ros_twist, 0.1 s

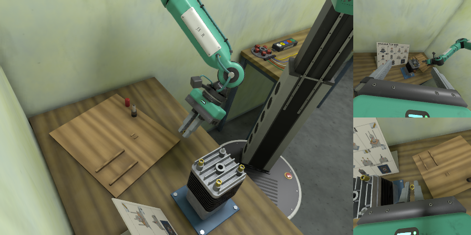R 420 -414 205, 49 -38 -78, -61 -79 0, 11. L 556 101 520, 18 -92 -34, -91 -29 29, 110. Camera 889 -359 754, -68 -12 -72, -29 95 11

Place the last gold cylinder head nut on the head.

right_twist: {linear: {x: 0.028, y: 0.197, z: 0.126}, angular: {x: -0.04, y: -0.02, z: 0.30}}
right_gripper: {position: 0.008}
left_twist: {linear: {x: 0.000, y: 0.000, z: 0.000}, angular: {x: 0.00, y: 0.00, z: 0.00}}
left_gripper: {position: 0.110}
